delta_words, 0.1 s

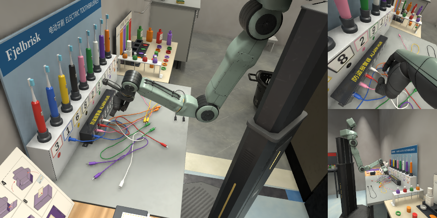R -164 735 898, -35 91 -22, 6 26 96, 12, tips 23 34 128, 23 78 131, 8 52 89, -13 48 79. Base. Camera 844, 7 60 80, 99 -11 0

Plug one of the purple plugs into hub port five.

R right 4 up 23 near 48 tipaway 3 ccw 10 open 1t500500500i500500500m500500500r500500500 B500500500
